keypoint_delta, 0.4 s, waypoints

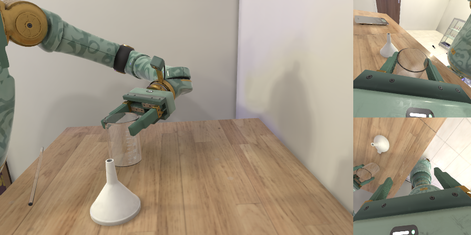R -284 37 342, 0 100 0, -69 0 -73, 110. L -122 192 526, -55 24 -80, -82 1 57, 68. Camera 281, -1 32 95, 100 4 0

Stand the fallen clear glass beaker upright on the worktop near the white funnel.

R500500500 L500507500507501496493501506
